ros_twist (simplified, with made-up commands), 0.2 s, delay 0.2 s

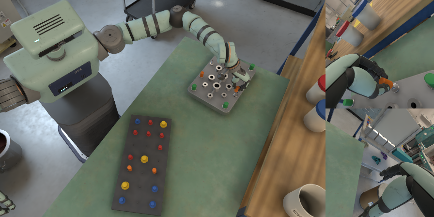R 508 -324 335, 0 0 -100, 98 -21 0, 81, tips 13 -10 103, 18 89 104, 3 90 105. L 637 514 102, 0 -1 -100, -81 -59 1, 6, tips 12 -30 104, 21 -49 105, 5 -48 105. Base. Camera 845 -125 908, -37 35 -86, 68 74 1

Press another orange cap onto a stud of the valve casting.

right_twist: {linear: {x: 0.000, y: 0.000, z: 0.000}, angular: {x: 0.00, y: 0.00, z: 0.00}}
right_gripper: {position: 0.081}
right_thumb: {thumb_x: 0.000, thumb_y: 0.000, thumb_z: 0.000}
right_index: {index_x: 0.000, index_y: 0.000, index_z: 0.000}
right_middle: {middle_x: 0.000, middle_y: 0.000, middle_z: 0.000}
left_twist: {linear: {x: 0.000, y: 0.005, z: 0.003}, angular: {x: 0.00, y: 0.00, z: 0.00}}
left_gripper: {position: 0.000}
left_thumb: {thumb_x: -0.001, thumb_y: 0.034, thumb_z: 0.020}
left_index: {index_x: 0.006, index_y: -0.017, index_z: 0.009}
left_middle: {middle_x: 0.002, middle_y: -0.011, middle_z: 0.009}
cmd_vel: {linear: {x: 0.000, y: 0.000}, angular: {z: 0.00}}
